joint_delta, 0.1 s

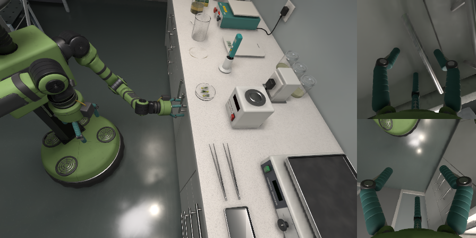R joints 120 14 -89 89 -61 98 -102, 413 3 960, 0 0 -100, 0 100 0, 102. L joints 11 21 -8 107 -44 -78 61, 538 447 752, 55 80 -24, -82 57 0, 80. Torso joints 529. Camera 798 -64 1514, -26 48 -84, 76 63 12

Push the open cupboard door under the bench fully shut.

R499496499495500501498500 L502507507492515513497499
